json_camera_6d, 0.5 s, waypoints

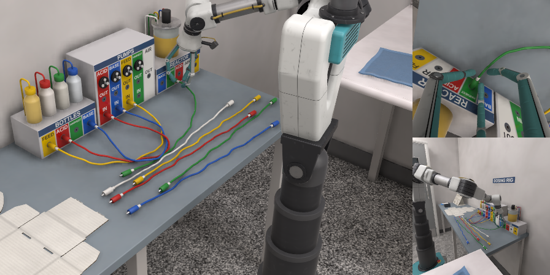R -89 -198 2046, -21 73 65, -55 46 -70, 30, tips 0 -21 200, 19 11 200, -19 11 200. Base. Camera 1795, 3 -83 -55
{"arm": {"position": [-0.089, -0.198, 2.046], "rotation": [0.805, 0.507, -0.307, -0.553, 0.456, -0.697], "gripper": 0.030, "thumb": [0.000, -0.021, 0.200], "index": [0.019, 0.011, 0.200], "middle": [-0.019, 0.011, 0.200]}, "base": [0.000, 0.000, 0.000]}

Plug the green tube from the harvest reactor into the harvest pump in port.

{"arm": {"position": [-0.097, -0.166, 1.959], "rotation": [0.938, 0.325, -0.124, -0.299, 0.570, -0.765], "gripper": 0.029, "thumb": [0.000, -0.021, 0.199], "index": [0.018, 0.011, 0.200], "middle": [-0.018, 0.011, 0.200]}, "base": [0.001, -0.001, 0.001]}
